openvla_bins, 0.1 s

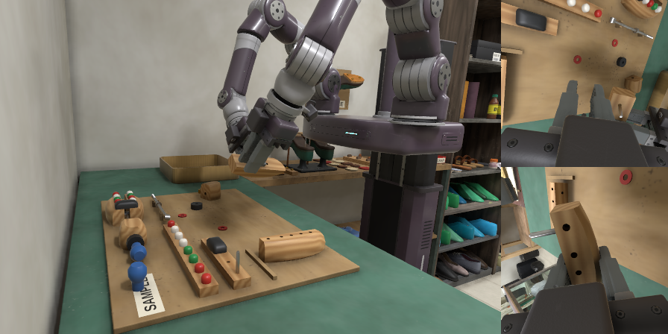R 9 0 795, 28 83 -48, -52 55 65, 38. L -2 -10 653, -45 74 50, -38 -66 65, 20. Base. Camera 298, 3 -98 -19

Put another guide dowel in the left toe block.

128 128 128 128 128 128 77 125 140 112 117 131 118 54 128 128 128
